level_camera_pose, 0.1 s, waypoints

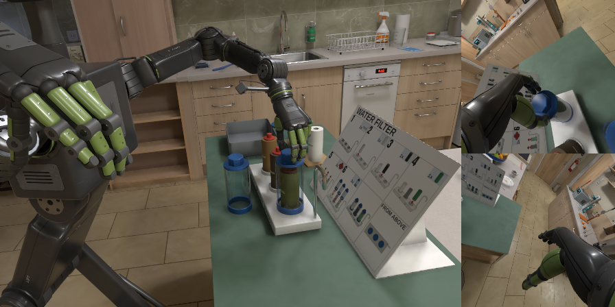R -178 133 309, 0 100 0, 98 0 -19, 96, tips 15 -12 123, 21 106 124, 4 106 125, -13 107 122, -28 104 102. L 122 382 804, 0 100 -1, -37 1 93, 59, tips 15 -10 124, 23 -83 125, 6 -84 125, -10 -40 66, -22 -39 59. Base. Camera 595, -4 42 91, 100 9 0
R455533327500600500598500481096t500500500i500500500m500500500r500500500l500500500 L530596451500600499463501593059t500500500i500500500m500500500r500500500l500500500 B500500500

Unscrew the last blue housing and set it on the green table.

L530596451501600500497500600059l500500499
